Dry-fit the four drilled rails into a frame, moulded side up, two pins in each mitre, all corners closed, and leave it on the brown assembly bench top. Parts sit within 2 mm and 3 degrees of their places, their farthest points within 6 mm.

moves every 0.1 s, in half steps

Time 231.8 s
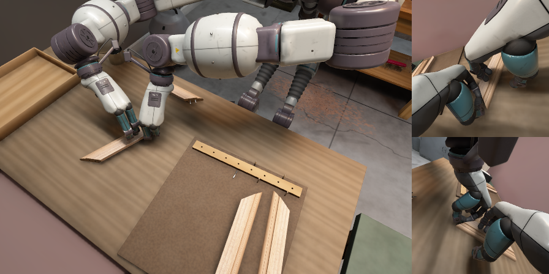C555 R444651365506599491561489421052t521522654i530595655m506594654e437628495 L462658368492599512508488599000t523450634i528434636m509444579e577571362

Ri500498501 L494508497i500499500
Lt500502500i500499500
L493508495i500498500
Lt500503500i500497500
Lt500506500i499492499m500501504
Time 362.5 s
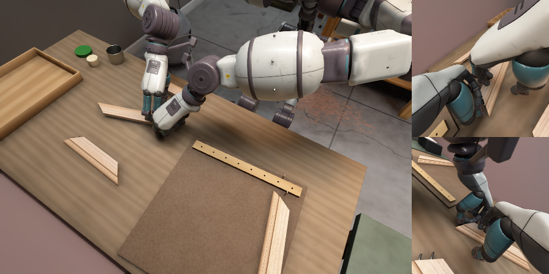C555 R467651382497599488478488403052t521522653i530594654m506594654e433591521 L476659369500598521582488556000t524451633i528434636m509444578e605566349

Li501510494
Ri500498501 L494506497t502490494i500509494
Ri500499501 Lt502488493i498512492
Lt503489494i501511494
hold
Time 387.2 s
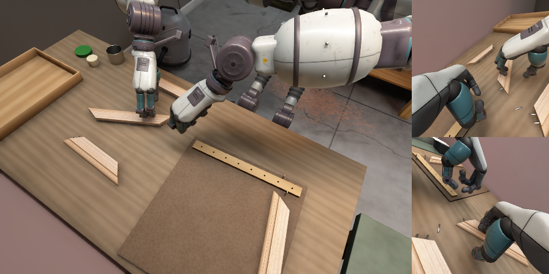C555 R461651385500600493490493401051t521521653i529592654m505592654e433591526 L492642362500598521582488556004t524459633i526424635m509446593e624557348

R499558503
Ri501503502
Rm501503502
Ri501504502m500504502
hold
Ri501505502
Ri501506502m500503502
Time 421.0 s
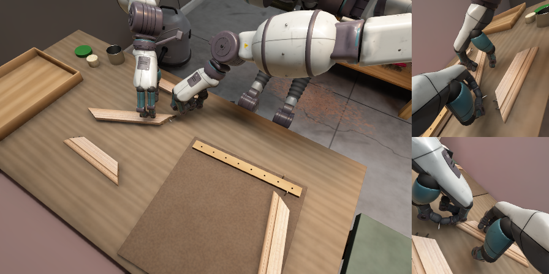C555 R461651386499599488491488401053t521521653i530596655m506594655e434592529 L490656385499600500590501543000t524451633i528434636m509445580e611560350

Ri501503500 L493488495
L494488494e503486505
Rm499499502 L494494494e503484505
Ri501502501 Le501494502
Rm499500503
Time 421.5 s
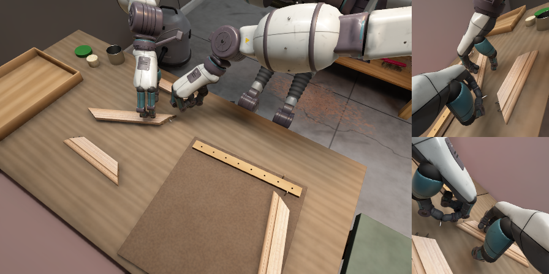C555 R461651386499599488491488401053t521521653i530596655m506594654e434592528 L490653385499600500590501543000t524451633i528434636m509444579e612557351

Ri501501501
hold
hold
Ri500500501
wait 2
Ri500499501m499501503 L486506478504494498500
L474504457507486496500
Ri501499500 L463502436511478494500e485508501
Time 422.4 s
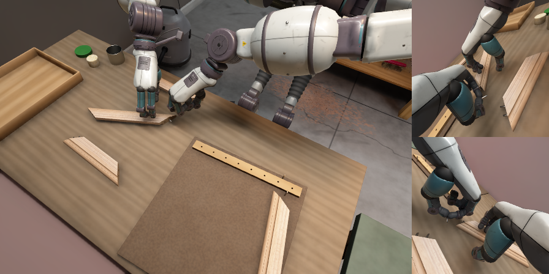C555 R461651386499599488491488401053t521521653i530596655m505594654e434592528 L487652380501600503587498549000t524451633i528434636m509444579e611558351

Ri501498500 L456500424514472492500e480506504
L452504417515470494500e472514504
L451510424513470495500e468518504
Ri501498500m500502503 L460528456509480495500
Ri501498500 L472542490
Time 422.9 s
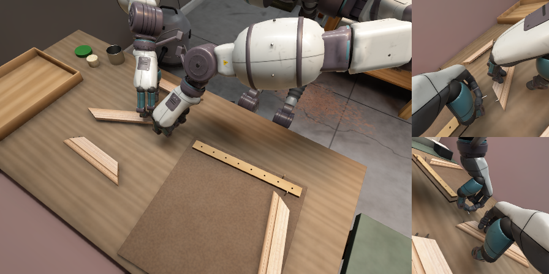C555 R461651386499599488491488401053t521521653i530595655m505593654e434592528 L478653365504599515574487566000t524451633i528434636m509444579e604562351

L482540505
Ri500497501 L489526504
Rm499503504 L491516500
hold
Ri500496500m500503503
Ri500496500
Rm500504503
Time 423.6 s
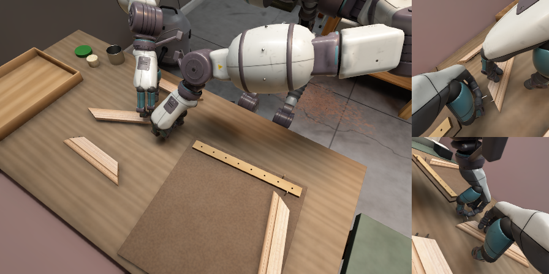C555 R461651386499599488491488401053t521521653i530595655m506594654e434592528 L476658367504599514574488566000t524451633i528434636m509444579e601565351

hold
Ri500495500
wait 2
Rm500505503 L490508503
Ri500494500 L489508508
L489508506
L493506499
Rm500505504
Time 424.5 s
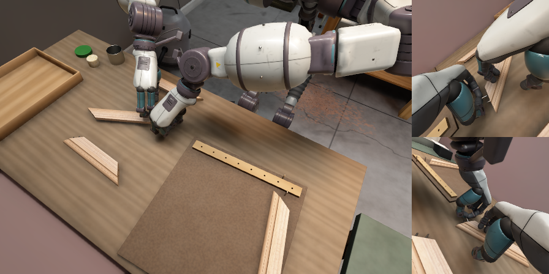C555 R461651386499599488491488401053t521521653i530596655m506594654e434592528 L475658369504599514574488566000t524451633i528434636m509444579e600565352

Ri499493500
hold
Ri499493500m500506504
hold
Ri499492500 Lt502491496i501510494m500500499
hold
Ri499492499m500507503
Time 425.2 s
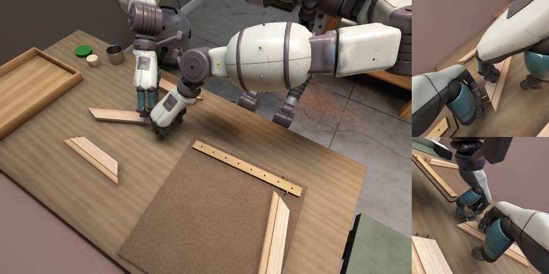C555 R461651386499599488491488401053t521521653i530595655m505594654e434592528 L476658369504599514574488566000t524451634i528434636m509444578e600565352

hold
L493508495
Ri499491499
L491506496
Rm501508504 L492506498
L493508499
Ri500490500 L493508499e496492505
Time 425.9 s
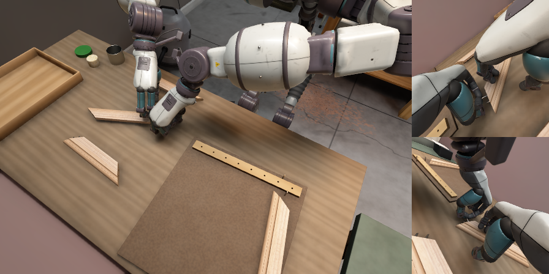C555 R461651386499599488491488401053t521521653i530595654m506594654e434592528 L475658369504599515574488566000t524451634i528434636m509444578e599565352

L492506498e496492505
L491504496
Ri499489499m501509504 L494508497
L495512498
L495510498
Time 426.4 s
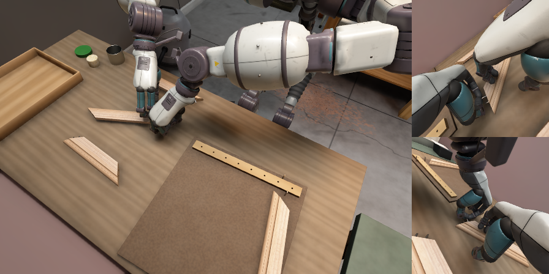C555 R461651386499599488491488401053t521521653i530595655m506594654e434592529 L475659370504599515574488566000t524451634i528434636m509444578e599564353

Ri499489499 L494506497
L493504495
Ri499488499m500510504 L493506495
hold
hold
L494508497
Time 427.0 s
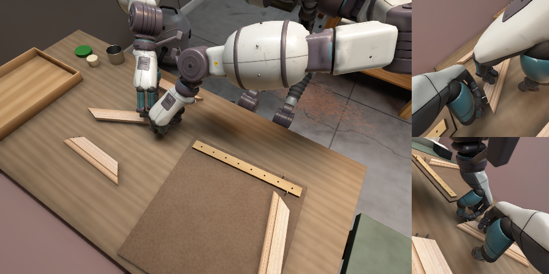C555 R461651386499599488491488401053t521521653i530595655m506594654e434592528 L474658370504599514574488566000t524451634i528434636m509444578e598564353

hold
Ri499487498m500511504
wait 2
L493506495
L490506494
Rm501512505
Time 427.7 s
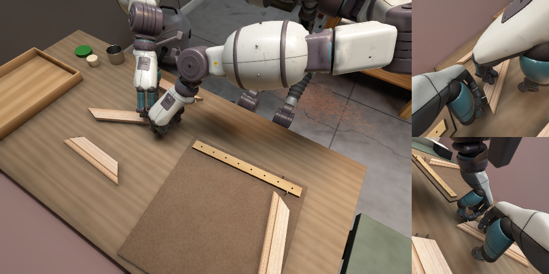C555 R461651386499599488491488401053t521521653i530595655m506593654e434592528 L474658370504599514574488566000t524451634i528434636m509444578e598565353

Ri498486499
hold
Ri499488499 L493508495
Rm500512504
hold
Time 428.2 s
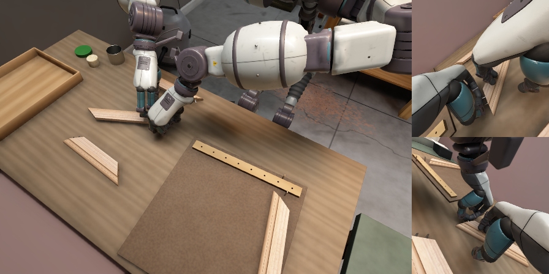C555 R461651386499599488491488401051t521521653i529592655m506594655e434592528 L474658370504599514574488566000t524451634i528434636m509444578e598565353

Ri500490499
L495506496
Ri500491499 L496506497
Rm500513504
Ri501492499 L495508496
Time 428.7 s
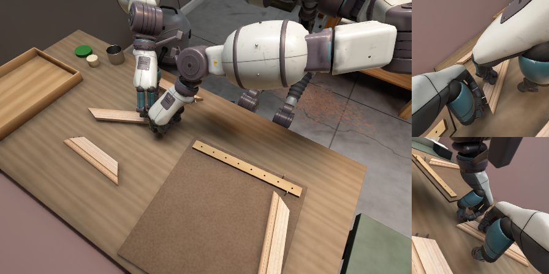C555 R461651386499599488490488401052t521521653i529592654m506594655e434592528 L474658370504599514574488566000t524451634i528434636m509444578e598565353

hold
hold
Ri500493499 L494508497
hold
Ri501493499 L493508499
L491508500
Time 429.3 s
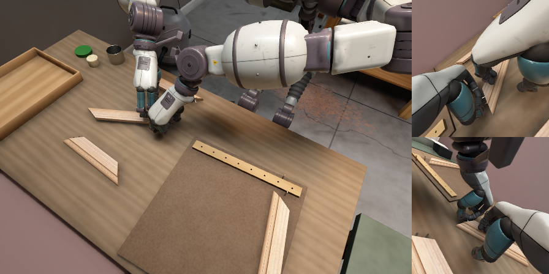C555 R461651386498599488490488401052t521521653i530593654m506594654e434592528 L474658371504599514574488566000t524451634i528434636m509444578e598565353

Ri501494500m499513504
L492506498
L494506497
Rm498512504
Ri501494500
hold
Rm498512504
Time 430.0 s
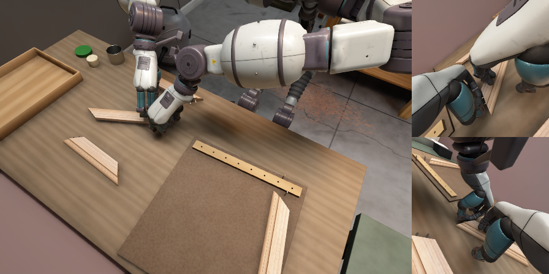C555 R461651386499599488490488401052t521521653i529593654m506595654e434592528 L473658371504599514574488566000t524451634i528434636m509444578e597565353

Ri501495500 Li502510493
hold
Ri501495501
Rm497512504
L494508497
Ri502496500 L492508498
Rm498509504 L492508498
L492508498
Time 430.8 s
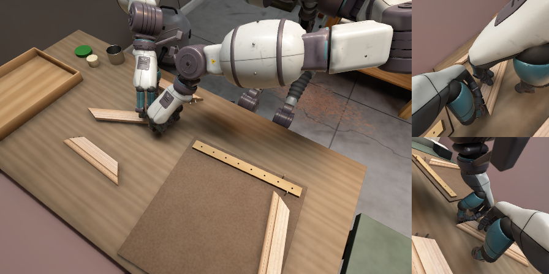C555 R461651386499599488491488401054t521521653i530593654m505599655e434592529 L473658372504599514574488566000t524451634i528434636m509444578e597565353

Rm499506504
Ri502497501m499505504 L492506498
Ri502498500m499504503
Rm499503503
Ri501499500
Rm499502503
Rm499501503
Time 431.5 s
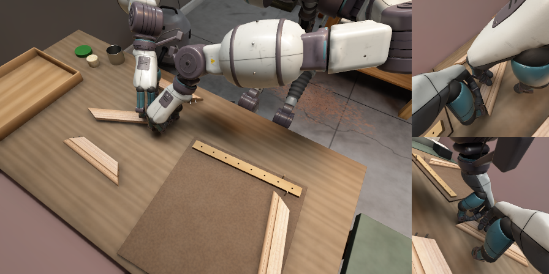C555 R461651386498599488491488401054t521521653i530592654m505598655e434592529 L473658372504599515574488566000t524451634i528434636m509444578e596565353

Ri501500501m499500503
hold
Ri501501501m499499503
Rm500498503 Lt501494497i502508494
Rm500497503 Lt500498499i500503498
Ri501502501 Lt500501500i500499500
Rm500496502
Ri501503501 Lt500501500i500499500
Ri501504501m500495502 L495508496t500502500i500498500
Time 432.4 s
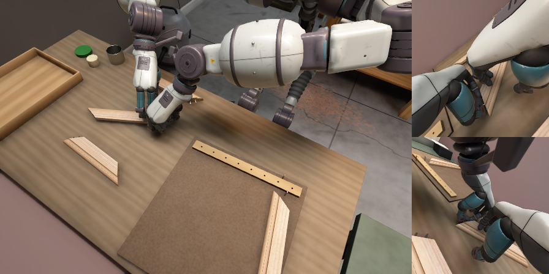C555 R461651386498599488491488401053t521521653i530592654m506598655e434592528 L473658372504599514574488566000t524452634i527433636m509444578e596565353

Rm500494502 Lt500503500i499496500
Lt500507500i499491500m500501504
Ri501505501m500493501 Lt500509500i499490499m500501507
Rm500492501 Lt500508500i499495499m500500507
Ri501506501 Lt500502500m500500508
